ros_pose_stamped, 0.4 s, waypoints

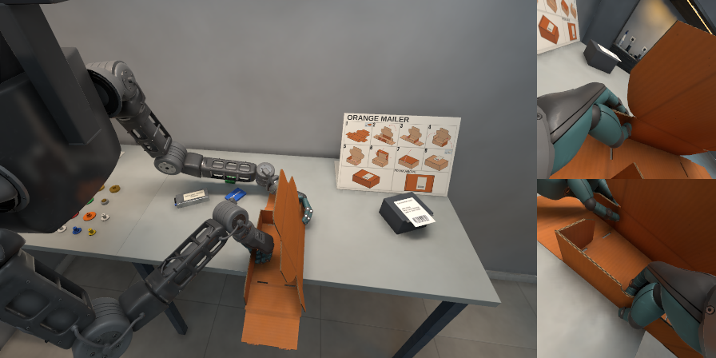R 433 31 865, -24 5 -97, 97 7 -24, 0, tips 16 39 122, 21 52 122, 5 51 122, -11 49 119. L 570 149 898, 11 -94 -33, -99 -11 -1, 2, tips 16 -49 118, 20 -63 124, 4 -68 126, -12 -74 121. Base. Camera 513 -453 1607, -5 75 -66, 100 5 -2
right_pose: {position: {x: 0.4330, y: 0.0314, z: 0.8650}, orientation: {x: -0.677, y: -0.725, z: 0.066, w: 0.105}}
right_gripper: {position: 0.0000}
right_thumb: {thumb_x: 0.0160, thumb_y: 0.0387, thumb_z: 0.1222}
right_index: {index_x: 0.0215, index_y: 0.0515, index_z: 0.1225}
right_middle: {middle_x: 0.0047, middle_y: 0.0510, middle_z: 0.1215}
right_ring: {ring_x: -0.0115, ring_y: 0.0490, ring_z: 0.1193}
left_pose: {position: {x: 0.5703, y: 0.1491, z: 0.8984}, orientation: {x: 0.607, y: -0.546, z: 0.432, w: 0.383}}
left_gripper: {position: 0.0018}
left_thumb: {thumb_x: 0.0161, thumb_y: -0.0486, thumb_z: 0.1180}
left_index: {index_x: 0.0203, index_y: -0.0626, index_z: 0.1244}
left_middle: {middle_x: 0.0035, middle_y: -0.0683, middle_z: 0.1257}
left_ring: {ring_x: -0.0122, ring_y: -0.0738, ring_z: 0.1214}
base: {forward: 0.0000, left: 0.0000, turn_left: 0.000}

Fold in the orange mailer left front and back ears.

right_pose: {position: {x: 0.4263, y: 0.0330, z: 0.8550}, orientation: {x: -0.672, y: -0.729, z: 0.071, w: 0.109}}
right_thumb: {thumb_x: 0.0201, thumb_y: 0.0710, thumb_z: 0.1047}
right_index: {index_x: 0.0197, index_y: 0.0365, index_z: 0.1151}
right_middle: {middle_x: 0.0042, middle_y: 0.0480, middle_z: 0.1199}
left_pose: {position: {x: 0.5578, y: 0.1584, z: 0.8962}, orientation: {x: 0.609, y: -0.548, z: 0.426, w: 0.385}}
left_gripper: {position: 0.0581}
left_thumb: {thumb_x: 0.0150, thumb_y: -0.0137, thumb_z: 0.1240}
left_index: {index_x: 0.0204, index_y: -0.0892, index_z: 0.1245}
left_middle: {middle_x: 0.0036, middle_y: -0.0891, middle_z: 0.1246}
left_ring: {ring_x: -0.0122, ring_y: -0.0972, ring_z: 0.1205}
